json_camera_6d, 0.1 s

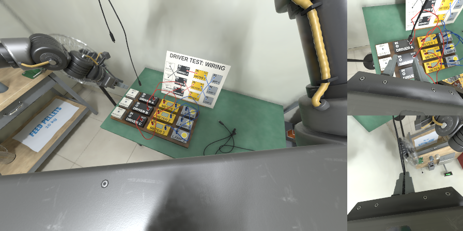R -222 -397 338, -60 2 80, -52 74 -42, 3. L -269 -167 615, 39 9 92, 69 63 -35, 41. Base. Camera 729, 0 -49 -87
{"right": {"position": [-0.222, -0.397, 0.338], "rotation": [0.600, 0.670, 0.438, -0.524, 0.742, -0.417], "gripper": 0.003}, "left": {"position": [-0.269, -0.167, 0.615], "rotation": [0.610, -0.769, -0.190, 0.688, 0.633, -0.354], "gripper": 0.041}, "base": [0.000, 0.000, 0.000]}

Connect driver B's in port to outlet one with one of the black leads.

{"right": {"position": [-0.222, -0.397, 0.338], "rotation": [0.600, 0.670, 0.438, -0.524, 0.742, -0.417], "gripper": 0.000}, "left": {"position": [-0.267, -0.167, 0.618], "rotation": [0.610, -0.769, -0.189, 0.688, 0.633, -0.354], "gripper": 0.041}, "base": [0.000, 0.000, 0.000]}
